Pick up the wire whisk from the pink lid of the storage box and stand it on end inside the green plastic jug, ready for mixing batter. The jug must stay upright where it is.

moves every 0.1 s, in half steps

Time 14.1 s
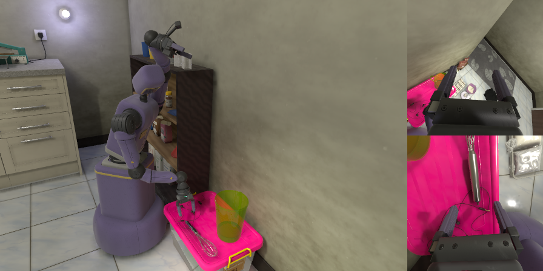C523 R487723522519593468414500449068e424665529 L487527524583527451464458417068e452557582

R500512496
R500528489501500498500
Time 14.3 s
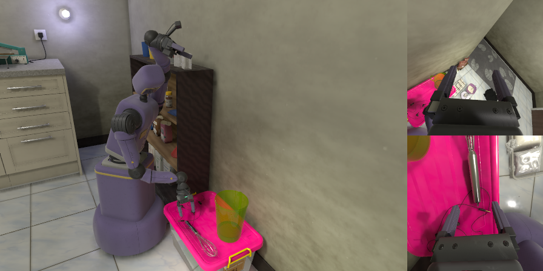C523 R487725521519593467414499449054e424665529 L486527524583527451464458417068e452557582

R505542483
R508550480
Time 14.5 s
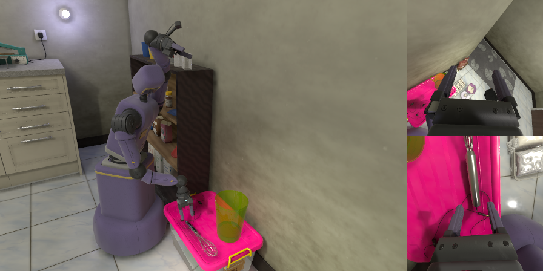C523 R488730519519593468414500449045e426665529 L486527524583527451464458417068e452557582

R507546483
R503536486
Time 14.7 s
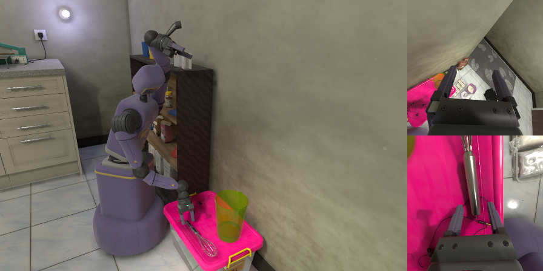C523 R489735517519593468414500449045e430664528 L487527524583527451464458417068e452557582

R504526491
R502516494
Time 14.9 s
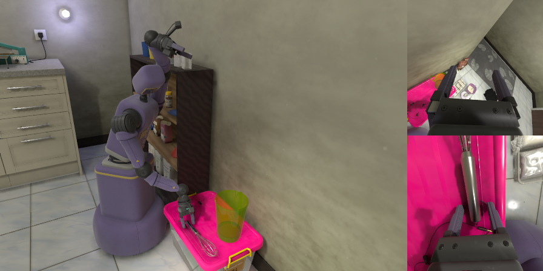C523 R489739516519593468414500449045e434663529 L486527524583527451464458417068e452557582

hold
hold
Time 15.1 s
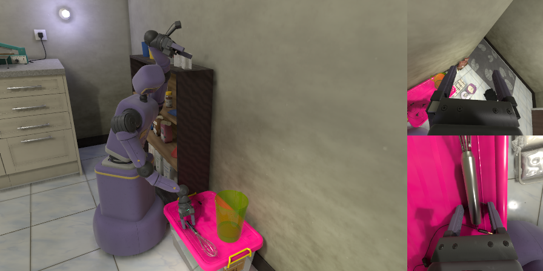C523 R489740516520593468414501449045e435662529 L486527524583527451464458417068e452557582

hold
R498500499498500499490
R498500499498500499490
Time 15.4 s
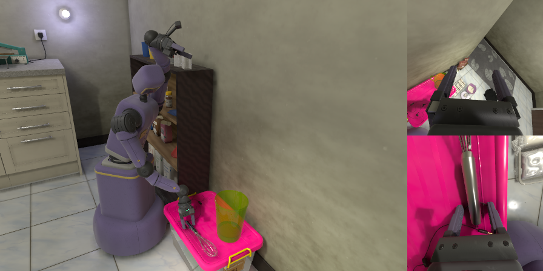C523 R489740516520593468414500449040e435662529 L486527524583527451464458417068e452557582

R497500501500500500490
R497500501500500500490
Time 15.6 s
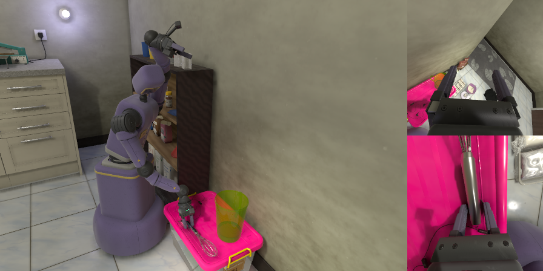C523 R489740516520593468414500449030e435662529 L487527524583527451464458417068e452557582

R497500501500500500490
R497498501500500500490
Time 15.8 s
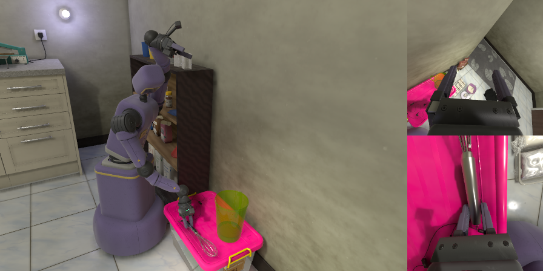C523 R489740516520592467414500449021e435662529 L486527524583527451464458417068e452557582

R496498500500500500490
R496500500500500500490
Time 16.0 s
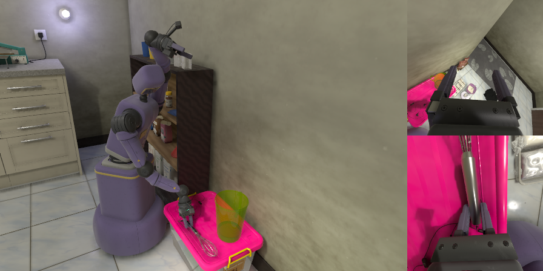C523 R489740516520593468414501449020e434662529 L487527524583527451464458417068e452557582

R497500501500500500490
hold
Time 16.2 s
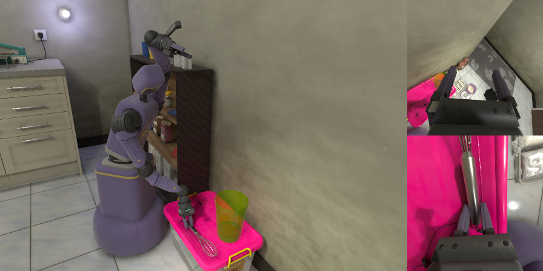C523 R489740516520592468414501449020e435662529 L486527524583527451464458417068e452557582

hold
R498480499504502500500
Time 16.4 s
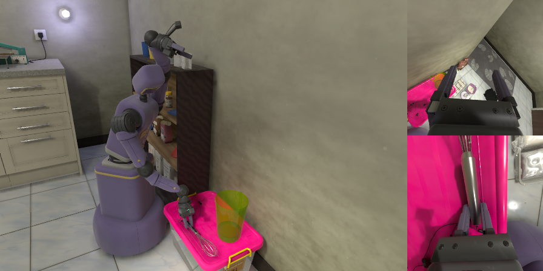C523 R489739516520593468414501449020e435662529 L487527524583527451464458417068e452557582

R501458498510504495500
R506442496514508491500
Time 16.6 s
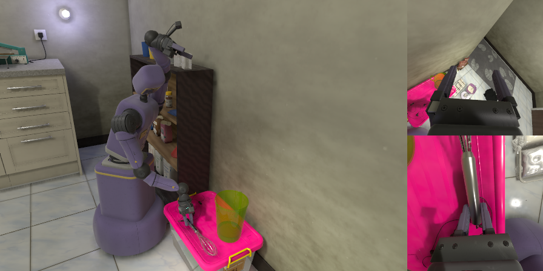C523 R490734516521594472413505451020e431664527 L487527524583527451464458417068e452557582

R509434493518510488500
R514428492523512485500
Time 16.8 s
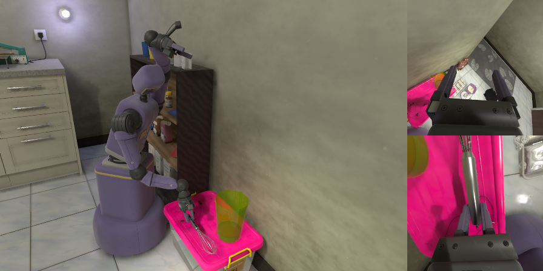C523 R491727515525595479411513456020e427665525 L486527524583527451464458417068e452557582

R519426490528512483500
R522426487529514481500
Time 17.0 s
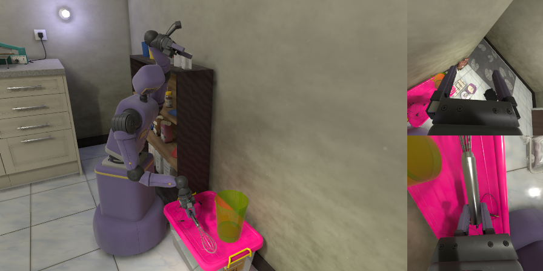C523 R494719513530595488410524462020e424665523 L487527524583527451464458417068e452557582

R524426488529514481500
R524424488529514481500
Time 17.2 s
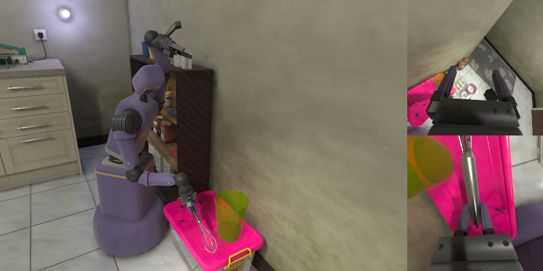C523 R496711512536593497411534471020e423665521 L487527524583527451464458417068e452557582

R527422487529514481500
R528420488529514481500
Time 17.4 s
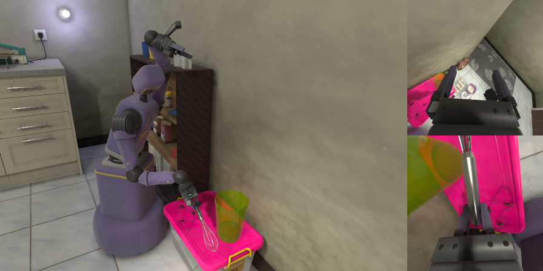C523 R499702510542590506412543480020e424664520 L487527524583527451464458417068e452557582

R528418488529514481500
R530414488529516481500e524492483
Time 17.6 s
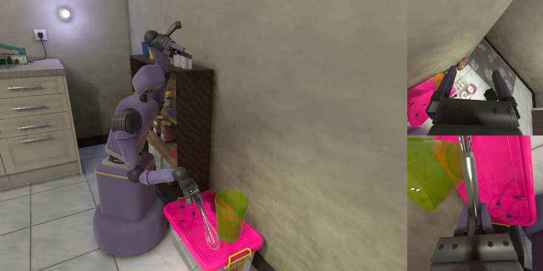C523 R503693509549586513414550490020e426663519 L487527524583527451464458417068e452557582

R531412491527516480500
R531408491526514482500
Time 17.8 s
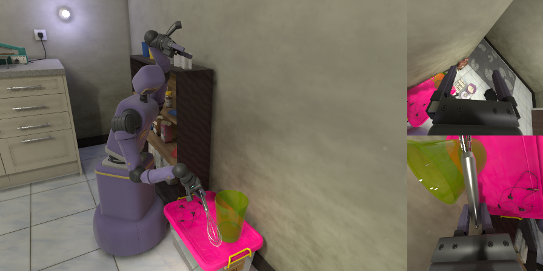C523 R506683508556581519418557501020e428663517 L487527524583527451464458417068e452557582

R531404491528514483500
R533402493528514483500
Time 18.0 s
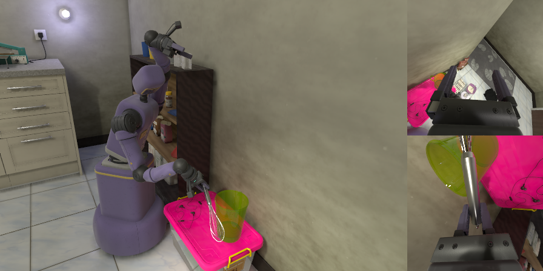C523 R510673507562575525422561512020e433661516 L487527524583527451464458417068e452557582

R534402496527514485500
R536400497527514485500
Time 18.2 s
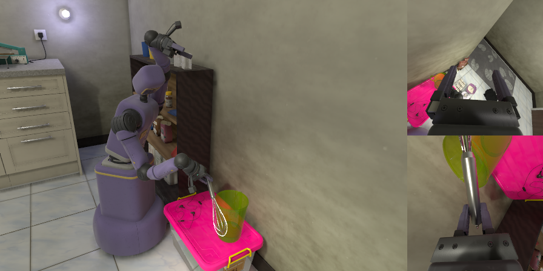C523 R514662506567568529426563523020e438659516 L487527524583527451464458417068e452557582

R535400499528514488500
R533398502530514490500
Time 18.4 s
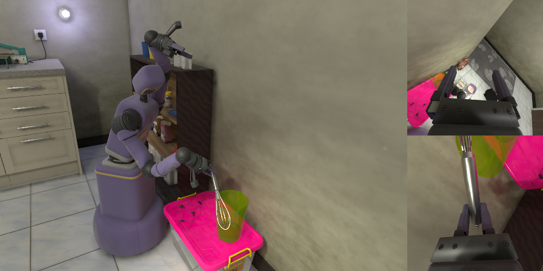C523 R518651506571562533430563534020e444655515 L487527524583527451464458417068e452557582

R535400505530514490500
R533406509531512491500
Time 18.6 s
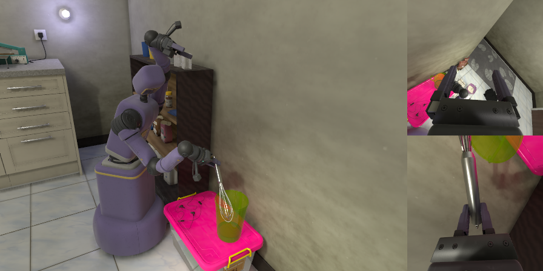C523 R522640506575556536434560545020e450650515 L487527524583527451464458417068e452557582

R533410515533512493500
R529422518533512498500
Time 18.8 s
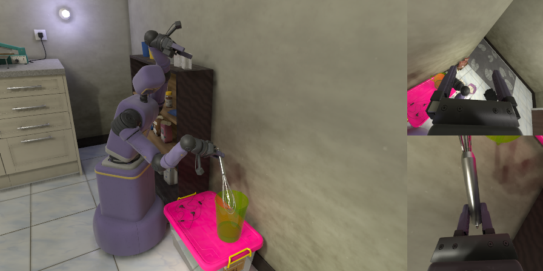C523 R526631508577550540437554555020e455646515 L487527524583527451464458417068e452557582

R525438523534510500500
R523456524534508500500
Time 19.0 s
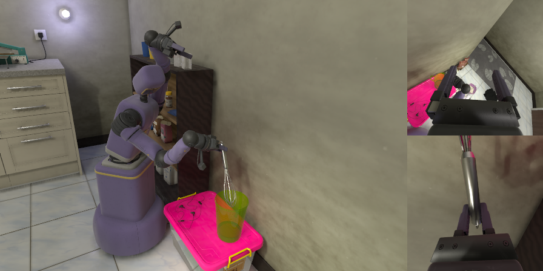C523 R528625510578545543438546564020e459642517 L487527524583527451464458417068e452557582

R518470524533506502500
R512482524529504503500
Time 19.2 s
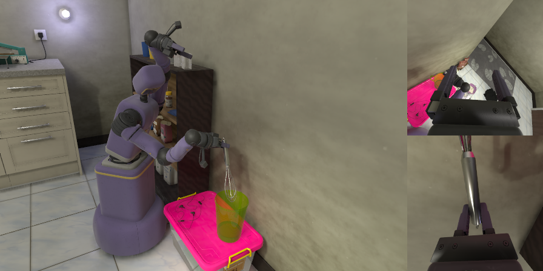C523 R530622513578540547439536571020e461640519 L487527524583527451464458417068e451557582

R507492520523504502500
R505498515516504502500
